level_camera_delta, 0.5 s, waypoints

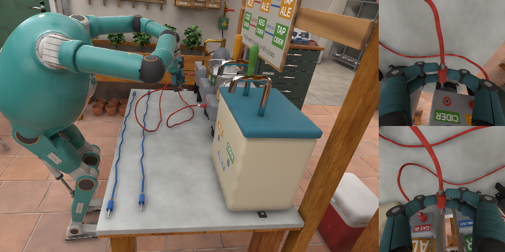R -17 440 1102, 24 97 -3, 10 1 99, 11, tips 0 -15 129, 12 13 130, -12 12 131. L -14 480 1320, 22 98 2, -28 4 96, 11, tips 0 16 129, 12 -13 130, -12 -12 130. Base. Camera 1359, 4 49 87, 100 -8 0

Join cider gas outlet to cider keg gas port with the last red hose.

R516516610504472502489t500511494i500488493m500488492 L516495526499521500489t500488493i500511493m500510495 B500500500
